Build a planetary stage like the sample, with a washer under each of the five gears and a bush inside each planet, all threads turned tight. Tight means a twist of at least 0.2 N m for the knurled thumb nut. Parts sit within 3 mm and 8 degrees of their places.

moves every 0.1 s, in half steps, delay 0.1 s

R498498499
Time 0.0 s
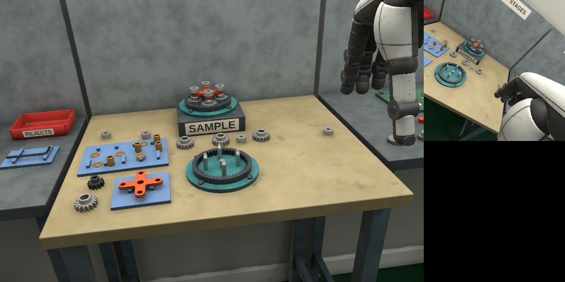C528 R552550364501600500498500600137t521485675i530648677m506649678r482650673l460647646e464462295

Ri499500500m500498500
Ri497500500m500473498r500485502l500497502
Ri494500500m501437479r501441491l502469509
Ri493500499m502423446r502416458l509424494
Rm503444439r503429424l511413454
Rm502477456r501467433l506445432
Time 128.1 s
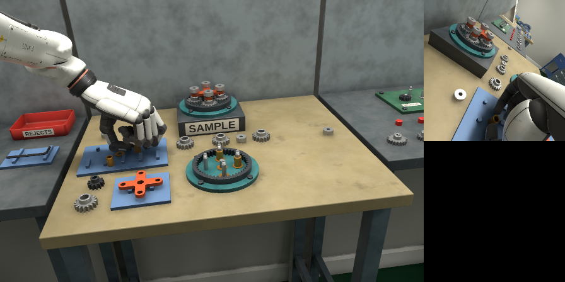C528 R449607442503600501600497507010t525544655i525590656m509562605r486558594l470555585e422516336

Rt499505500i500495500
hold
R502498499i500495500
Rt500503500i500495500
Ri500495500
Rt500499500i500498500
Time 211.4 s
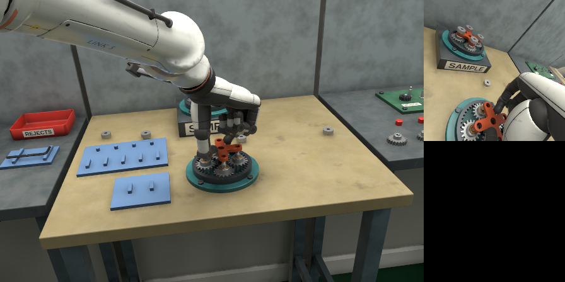C528 R500596420503600502560496580019t524539655i525592657m509564589r485561579l469559572e437500302

R499508498
R499508498
R499510498
R499510498
R499506498
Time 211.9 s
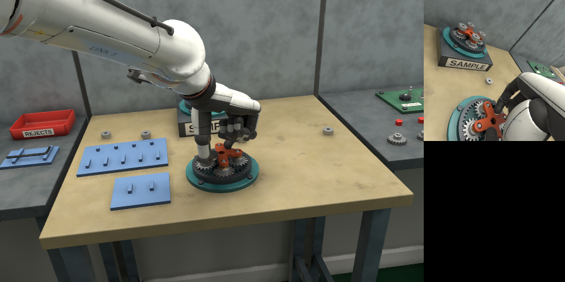C528 R500600420503600502560496580019t524539655i525592657m509564589r485561579l469559572e438500303

R499504498
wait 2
Rt500505499i500494498
Rt500501500i500499500
Rt500499500i500501500
Rt500498500i500502500
Rt500497500i500503500
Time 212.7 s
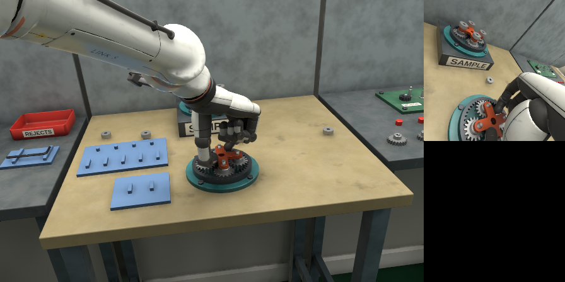C528 R500601420503600502560496580019t524538655i524593657m509564589r485561579l469559572e438500303

Rt500499500
Ri500502500m500499505r500499502l500499502
Rm500499508r500497509l501497508
R500488500m500499508r500499507l500499506
R500468500500504500500m500500509r500499504l501499503
R503456512500512500500m500499508r500500503l501498504
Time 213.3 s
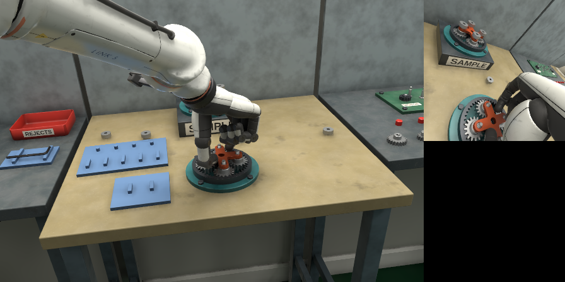C528 R500599420503600502561496579022t524537655i524596657m509563597r486559587l469557579e438500302

R514462536500524500500i500500499m500499507l501498504
R522480558500532500500r500500503l501499505
R525502568500534500500r500500503
R525514570500534500500r500500503l501500502
R525522568500534500500
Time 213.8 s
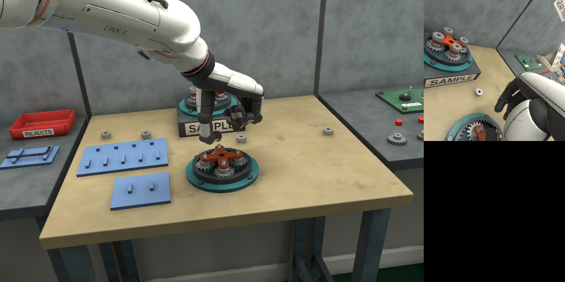C528 R505594433502600502579497562021t524537655i524596656m509562605r486558591l470555584e442506317

R527526567501534498500r500499502
R524530564501534498500
R522532556501532498500
R515536539501526498500
R508528521502518499500
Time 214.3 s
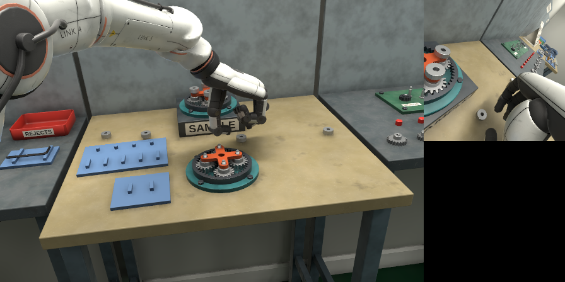C528 R511602450502600501594497534021t524537655i524596656m509562605r486557593l470555584e447521338

R502514508
R500500500499502498500
hold
hold
R500500500
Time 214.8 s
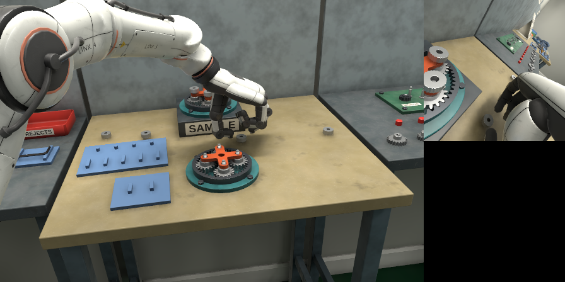C528 R512605452503600501596497528021t524537655i524596656m509562605r486557593l470555584e447523341

R501504504
R500506506
R500506506
R501506502502500499500
R500508500
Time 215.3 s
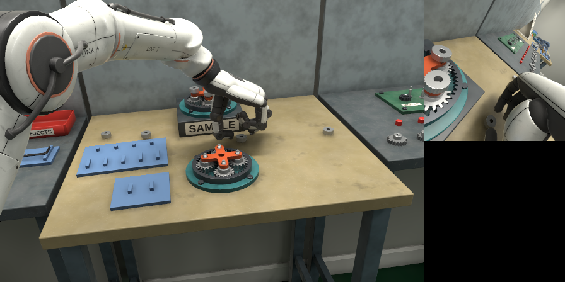C528 R512606453503600501596497528021t524537655i524596656m509562605r486557593l470555584e447525342

R499510498
R499510498
R499510498
R499506498
R499504498
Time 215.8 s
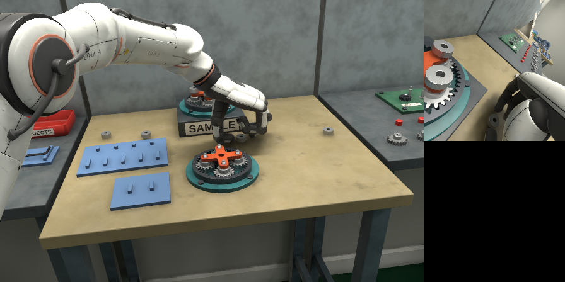C528 R513610453503600501596497528021t524537655i524596656m509562605r486557593l470555584e448525343

hold
hold
Rt500504499i500497500
Rt500505499i500495500
Rt500505500
Ri500495500
